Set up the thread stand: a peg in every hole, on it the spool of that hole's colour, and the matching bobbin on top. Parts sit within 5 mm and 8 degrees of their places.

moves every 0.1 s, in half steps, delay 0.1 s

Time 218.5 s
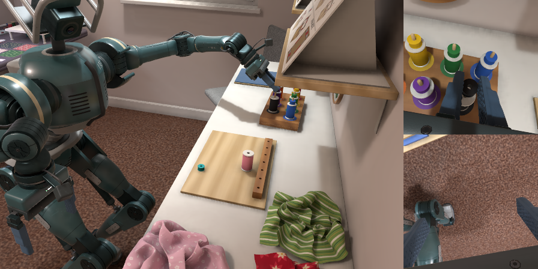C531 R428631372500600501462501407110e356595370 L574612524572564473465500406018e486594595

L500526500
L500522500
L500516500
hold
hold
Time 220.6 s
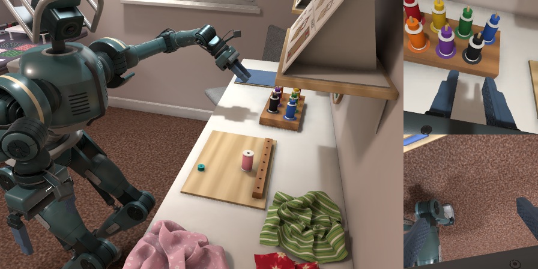C531 R428631372499600501462501407110e356595370 L545607537572564473465500406031e469596612

L465488499
L485496493
hold
hold
hold
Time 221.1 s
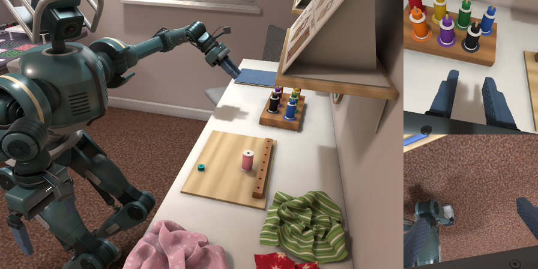C531 R428631372500600501462501407110e356595370 L539605537572564473465500406031e465596615

hold
hold
hold
hold
hold
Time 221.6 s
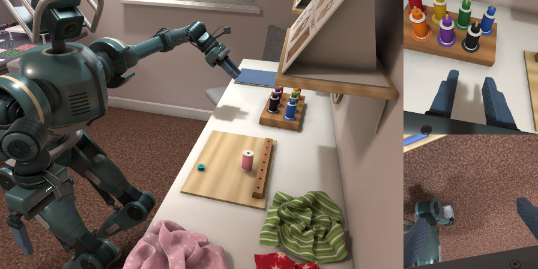C531 R428631372500600501462501407110e356595370 L539605537572564473465500406031e465596615

done
